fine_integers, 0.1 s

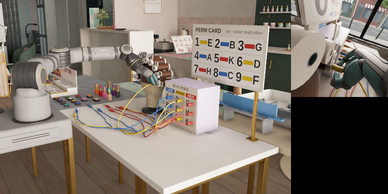R 648 37 167, 50 -4 -86, -8 -100 0, 12, tips 13 22 90, 14 57 92, 6 36 59. Base. Camera -203 -1170 486, 53 81 -25, 83 -55 0
64837,3681,16675,30145,-1175,8137,1245,1321,2150,9046,1425,5673,9173,558,3638,5910,0,0,0

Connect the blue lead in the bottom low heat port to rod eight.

63406,3959,17976,30191,-910,8144,1247,1357,2186,9037,1403,5696,9167,558,3677,6088,6,3,-1
